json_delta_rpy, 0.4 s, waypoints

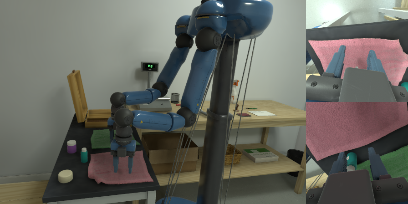R 481 145 74, -1 0 -100, 100 -10 -1, 48. L 443 391 64, -1 0 -100, 99 -15 -1, 48. Base. Camera 426 1168 553, -11 -96 -25, -99 10 5

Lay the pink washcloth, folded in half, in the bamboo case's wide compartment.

{"right": {"position": {"x": 1.6, "y": 6.6, "z": -19.4}, "rotation": {"roll": -0.1, "pitch": 0.1, "yaw": 12.8}}, "left": {"position": {"x": 12.8, "y": -6.4, "z": -8.3}, "rotation": {"roll": 0.1, "pitch": -0.2, "yaw": 12.7}}, "base": {"forward": 0.0, "left": -0.1, "turn_left": 0.0}}
